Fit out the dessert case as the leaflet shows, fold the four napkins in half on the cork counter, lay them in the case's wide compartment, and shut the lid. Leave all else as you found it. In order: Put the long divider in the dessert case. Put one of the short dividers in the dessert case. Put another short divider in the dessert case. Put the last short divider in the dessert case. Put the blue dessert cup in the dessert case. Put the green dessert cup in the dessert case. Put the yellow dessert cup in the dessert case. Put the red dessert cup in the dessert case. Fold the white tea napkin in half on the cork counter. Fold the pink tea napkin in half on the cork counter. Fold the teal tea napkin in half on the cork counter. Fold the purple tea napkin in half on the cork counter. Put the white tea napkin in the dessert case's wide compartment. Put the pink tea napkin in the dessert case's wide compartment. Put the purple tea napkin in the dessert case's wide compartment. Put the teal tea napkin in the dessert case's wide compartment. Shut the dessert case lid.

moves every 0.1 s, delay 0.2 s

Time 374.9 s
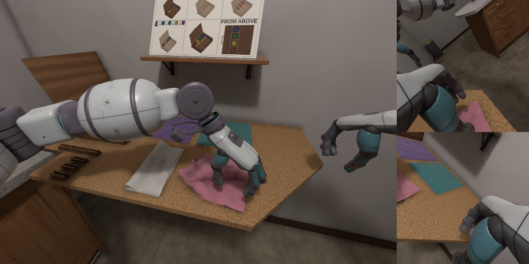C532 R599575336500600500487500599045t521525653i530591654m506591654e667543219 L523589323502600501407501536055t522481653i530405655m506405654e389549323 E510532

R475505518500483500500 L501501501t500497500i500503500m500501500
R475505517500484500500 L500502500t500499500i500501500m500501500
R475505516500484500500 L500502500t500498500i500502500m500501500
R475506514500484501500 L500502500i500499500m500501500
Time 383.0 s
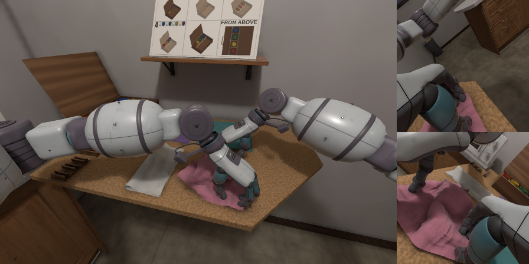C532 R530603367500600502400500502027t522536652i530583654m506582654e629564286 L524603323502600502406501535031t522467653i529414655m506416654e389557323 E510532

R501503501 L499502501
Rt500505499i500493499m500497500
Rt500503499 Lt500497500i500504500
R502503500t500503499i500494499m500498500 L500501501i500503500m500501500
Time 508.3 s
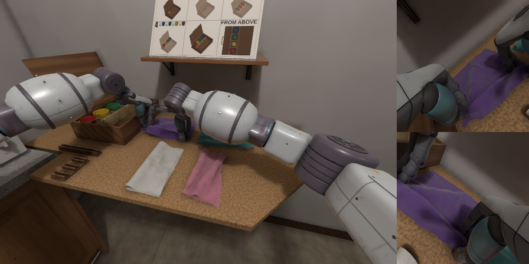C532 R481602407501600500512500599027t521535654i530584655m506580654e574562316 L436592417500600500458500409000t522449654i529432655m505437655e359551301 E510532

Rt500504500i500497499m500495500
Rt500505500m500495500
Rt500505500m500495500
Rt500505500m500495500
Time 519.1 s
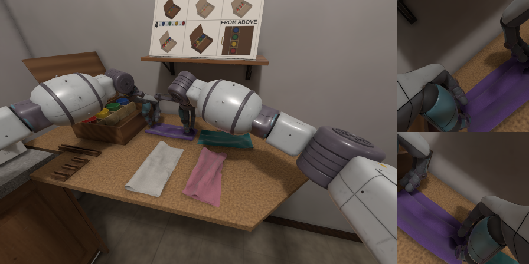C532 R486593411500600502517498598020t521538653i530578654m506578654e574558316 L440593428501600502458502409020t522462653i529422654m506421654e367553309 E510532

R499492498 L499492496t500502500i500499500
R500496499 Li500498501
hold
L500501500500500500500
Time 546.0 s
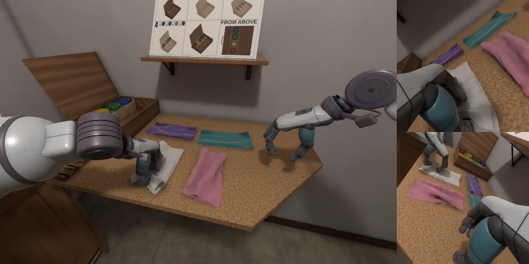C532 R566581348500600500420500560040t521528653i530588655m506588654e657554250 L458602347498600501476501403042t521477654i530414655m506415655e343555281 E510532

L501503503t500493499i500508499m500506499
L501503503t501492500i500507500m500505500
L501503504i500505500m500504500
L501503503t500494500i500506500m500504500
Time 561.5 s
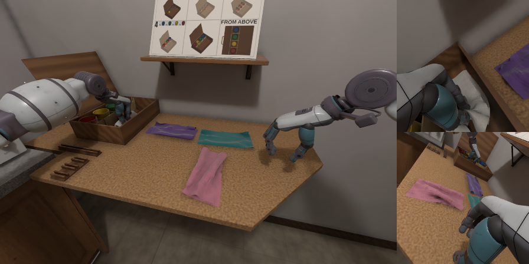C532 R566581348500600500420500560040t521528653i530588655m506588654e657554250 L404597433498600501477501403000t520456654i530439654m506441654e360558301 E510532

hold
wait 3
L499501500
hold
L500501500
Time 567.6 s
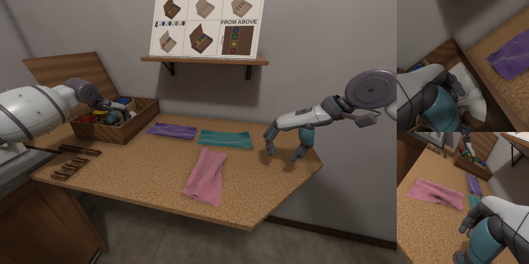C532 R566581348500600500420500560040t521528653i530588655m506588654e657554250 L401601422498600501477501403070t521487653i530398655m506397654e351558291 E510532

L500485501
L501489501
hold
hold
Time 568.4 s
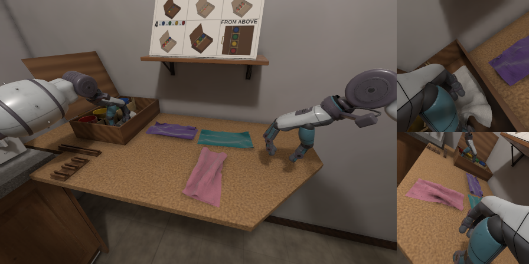C532 R566581348500600500420500560040t521528653i530588655m506588654e657554250 L401595422498600500478500403070t521487653i530397655m506396654e352556292 E510532

L501470502
L501470502
L502471501
L504473499500501500500
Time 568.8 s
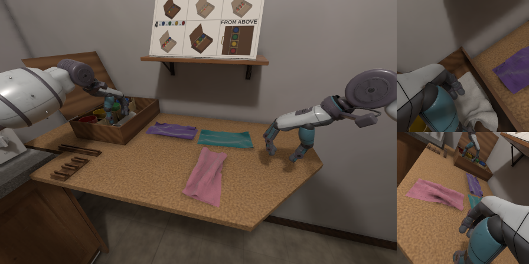C532 R566581348500600500420500560040t521528653i530588655m506588654e657554250 L401583423498600501478500403077t521491653i530393655m506393654e353554294 E510532

L509477494e500490501
L513484489
L510492491
L505498496
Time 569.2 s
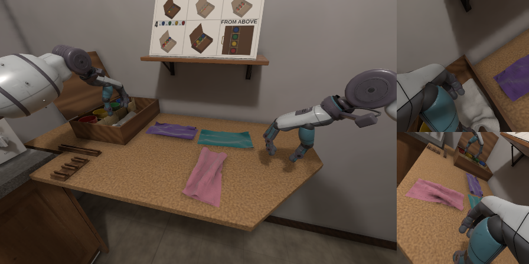C532 R566581348500600500420500560040t521528653i530588655m506588654e657554250 L404573421498600501477500403077t521491653i530393655m506393654e354550296 E510532

hold
hold
L512499489
L524497477499501500500
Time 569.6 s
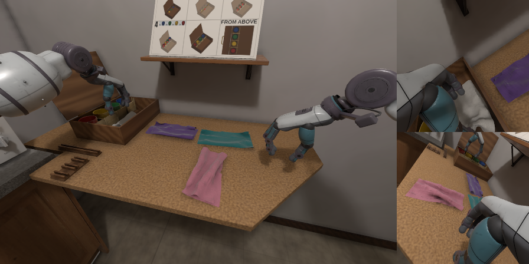C532 R566581348500600500420500560040t521528653i530588655m506588654e657554250 L406572420498600501477500403077t521491653i530393655m506393654e354549295 E510532

L531496471
L531497471500501500500
L531498472500501500500
L530499472e495497494
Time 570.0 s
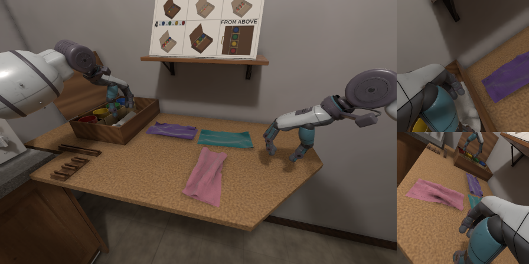C532 R566581348500600500420500560040t521528653i530588655m506588654e657554250 L415571411498600500476500403077t521491653i530393655m506393654e352550294 E510532

L531498472499501500500
L531497471
L532499471499502499500
L531502472
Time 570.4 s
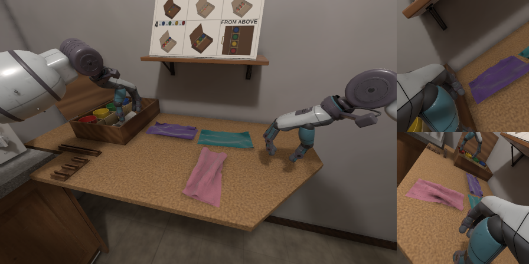C532 R566581348500600500420500560040t521528653i530588655m506588654e657554250 L428570400498600501475500403077t521491653i530393655m506393654e350549291 E510532

L531505473
L531506473
L531507473e502500503
L531507473
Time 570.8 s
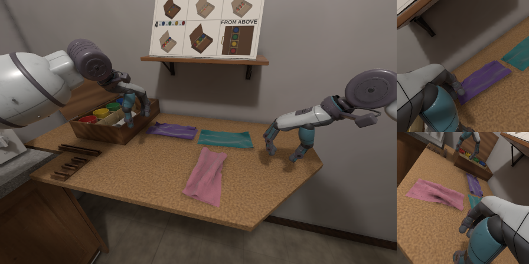C532 R566581348500600500420500560040t521528653i530588655m506588654e657554250 L441571388499600501474500404077t521491653i530393655m506393654e350550291 E510532

L530507473
L531508473
L531508473500500500500
L531508473
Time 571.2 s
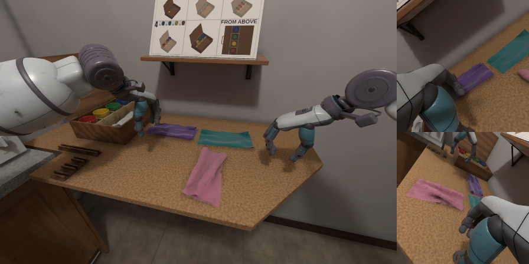C532 R566581348500600500420500560040t521528653i530588655m506588654e657554250 L454574377499600500473500404077t521491653i530393655m506393654e352551293 E510532

L531508472e510501511
L531508472
L531507472
L531508473
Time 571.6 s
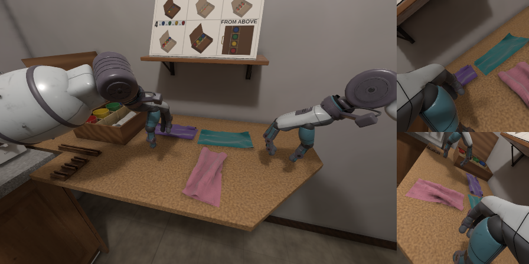C532 R566581348500600500420500560040t521528653i530588655m506588654e657554250 L467577366499600501474501404077t521491653i530393655m506393654e356552297 E510532

L531508473
L531508473e520503518
L530508473500501501500e520502518
L530508474e523503519
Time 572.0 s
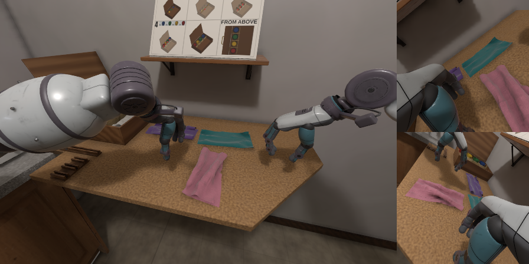C532 R566581348500600500420500560040t521528653i530588655m506588654e657554250 L478580356499600501473501404077t521491653i530393655m506393654e362554304 E510532

L528510476
L525512479
L523514481
L520515484
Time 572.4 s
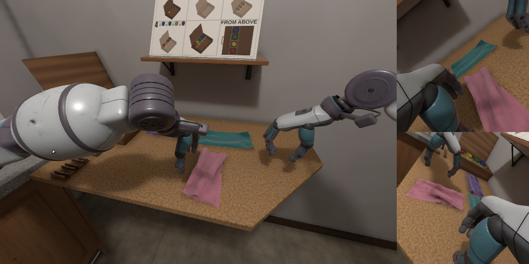C532 R566581348500600500420500560040t521528653i530588655m506588654e657554250 L491584344498600501473501404077t521491653i530393655m506393654e371556311 E510532

L518516485
L516516487
L512517491e510507505
L507517495
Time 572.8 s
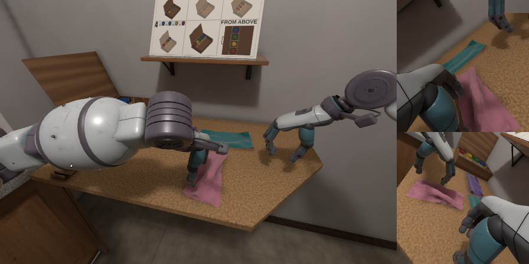C532 R566581348500600500420500560040t521528653i530588655m506588654e657554250 L498589338498600501473500404077t521491653i530393655m506393654e379560316 E510532

L502514498
L500511499
hold
hold
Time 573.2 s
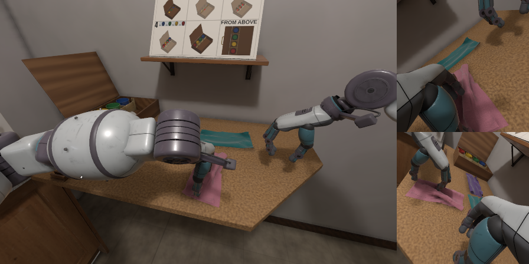C532 R566581348500600500420500560040t521528653i530588655m506588654e657554250 L502597336498600501473500404077t521491653i530393655m506393654e382563318 E510532

hold
L500500500
L500501500
L501504500
L502508500
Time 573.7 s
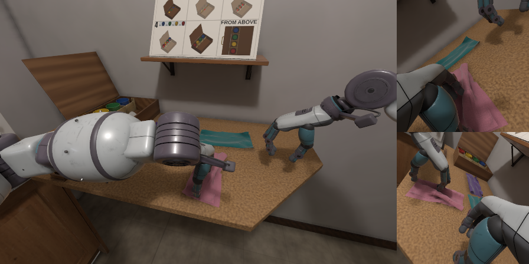C532 R566581348500600500420500560040t521528653i530588655m506588654e657554250 L502597336498600501473500404077t521491653i530393655m506393654e382564317 E510532

L503509500
L502508500500499500500
L501506501
L501504501
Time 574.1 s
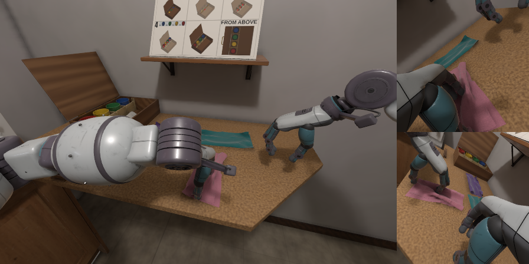C532 R566581348500600500420500560040t521528653i530588655m506588654e657554250 L503600335498600501473500404077t521491653i530393655m506393654e382566317 E510532

L500502500
hold
hold
hold
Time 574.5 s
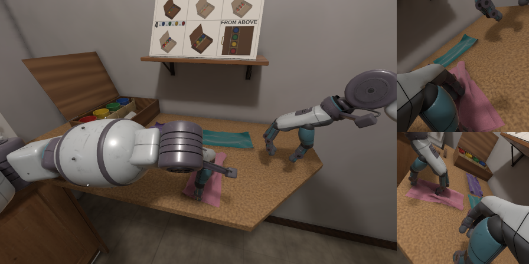C532 R566581348500600500420500560040t521528653i530588655m506588654e657554250 L503602336498600501473500404077t521491653i530393655m506393654e383567317 E510532

L500501500
L500502500
L500503500
L500503500
L500503500
L500503500
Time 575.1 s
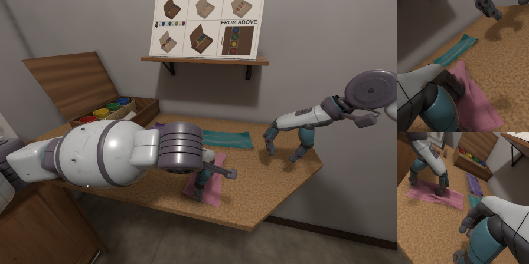C532 R566581348500600500420500560040t521528653i530588655m506588654e657554250 L503602336498600501473500404077t521491653i530393655m506393654e383567317 E510532

L500504500
hold
L500503500
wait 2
Lt500501500
hold
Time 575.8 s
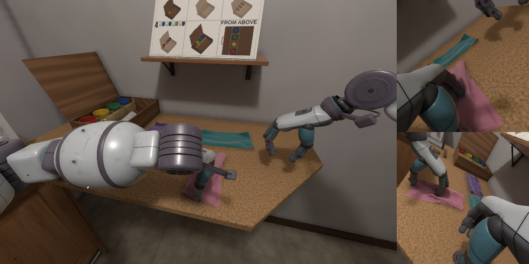C532 R566581348500600500420500560040t521528653i530588655m506588654e657554250 L503603336499600501473501404078t521491653i530393654m506393654e383568317 E510532

hold
L500503501t500496500i500504500m500503500
L501503502t500494500i500505500m500505500
L501503503i500505500
L501503504i500506500m500505500
L501503504t500495500m500504500
L501503504t500495500i500505500m500504500
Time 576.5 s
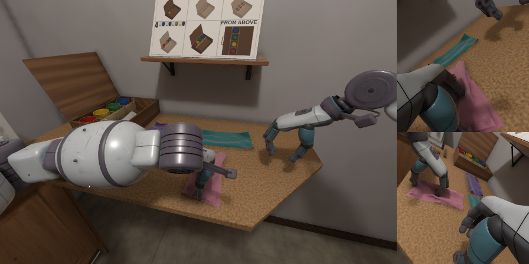C532 R566581348500600500420500560040t521528653i530588655m506588654e657554250 L503603337498600501473501404072t521489653i530396654m506398654e383568317 E510532

L501503503t500495500i500505500m499504500
L501503503t500495500i500505500m499504500
L501503504i500505500m500504500
L501503504t501495500i500505500m500504500
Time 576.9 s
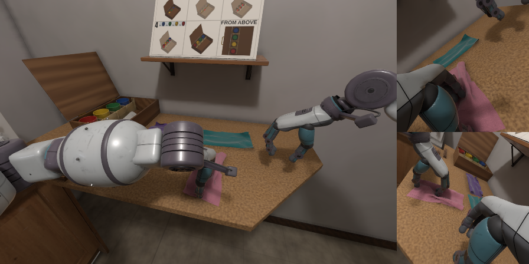C532 R566581348500600500420500560040t521528653i530588655m506588654e657554250 L504603338499600501473501404064t521486653i530401654m506403654e383568318 E510532

L501504504t501495500i500504500m500504500
L501503504t500495500i500504500m500504500
L501503504t500494500i500504500m500504500
L501503504i500504500m500504500
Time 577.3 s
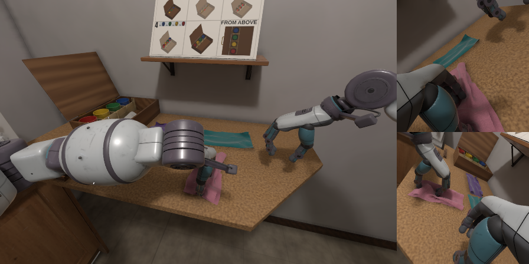C532 R566581348500600500420500560040t521528653i530588655m506588654e657554250 L504603339498600501473501404057t521484653i530406654m506408654e383568318 E510532

L501503504t500494500i500504501m500504501
L501503504i500503501m500504501
L501504504t500494500i500504500m500504500
L501504503t500495500i500505500m500506500
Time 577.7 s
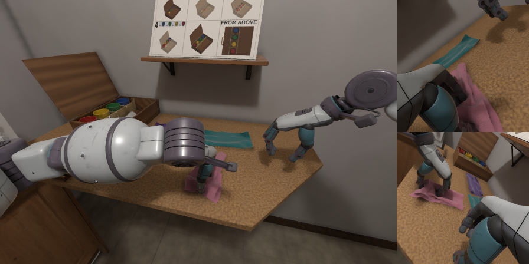C532 R566581348500600500420500560040t521528653i530588655m506588654e657554250 L504603341498600501473501404047t521480653i530412654m506413654e384568318 E510532

L501503504t500494500i500504500m500505500
L501503504t500493500i500504500m500505500
L501503504t500493500i500505500m500505500
L501503504t500492500m500505500
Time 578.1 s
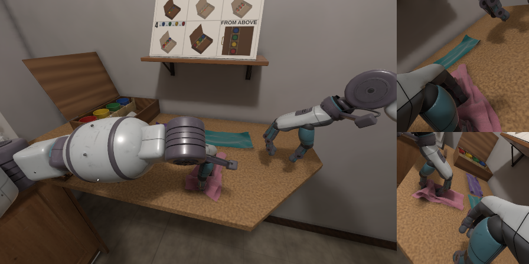C532 R566581348500600500420500560040t521528653i530588655m506588654e657554250 L505603342498600501473501404038t521477654i530417654m506419655e384568318 E510532

L501503504t501491499i500504500m500505500
L501503504t501491499i500504500m500506500
L501503504t501490499i500504500m500505500
L501503504i500504501m500506500
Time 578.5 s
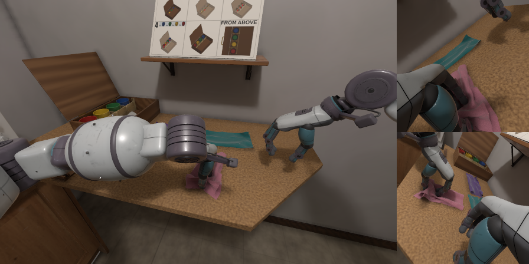C532 R566581348500600500420500560040t521528653i530588655m506588654e657554250 L505603343498600501473500404029t521473654i530422654m506425655e385568318 E510532

L501503504t500493500i500504501m500506500
L501503504t500493500i500504500m500506500
L501503504t500494500i500505500m500506500
L501503504t500493500i500505500m500506500
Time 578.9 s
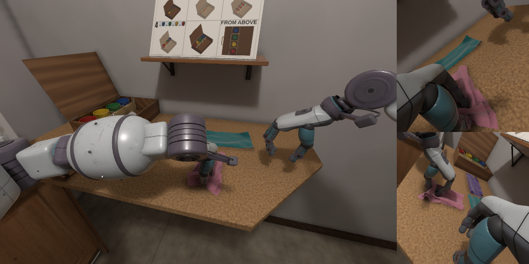C532 R566581348500600500420500560040t521528653i530588655m506588654e657554250 L506603345498600501473501404014t522464653i530429655m506432655e385568319 E510532

L501504505t500492499i500505500
L501503505t500489499i500506500
Lt500487498i500506499
L501503503
